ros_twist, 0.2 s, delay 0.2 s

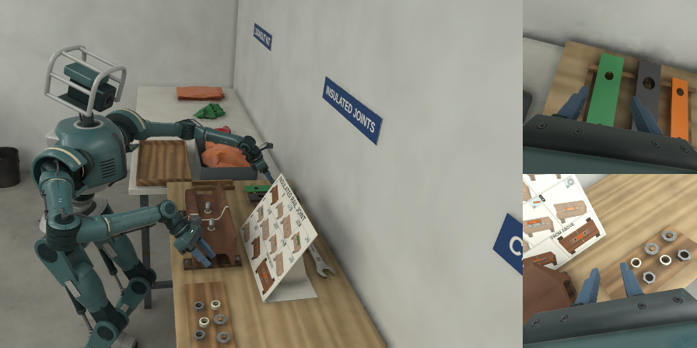R 570 -244 138, 72 -1 -70, -2 -100 -1, 36. L 632 503 85, 53 22 -82, 41 -91 2, 72. Base. Camera 890 -1324 1018, -15 88 -45, 97 21 9

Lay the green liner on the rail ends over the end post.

right_twist: {linear: {x: 0.016, y: -0.083, z: -0.036}, angular: {x: 0.01, y: 0.02, z: -0.16}}
right_gripper: {position: 0.036}
left_twist: {linear: {x: 0.000, y: 0.000, z: 0.000}, angular: {x: 0.00, y: 0.00, z: 0.00}}
left_gripper: {position: 0.072}
cmd_vel: {linear: {x: 0.000, y: 0.000}, angular: {z: 0.00}}
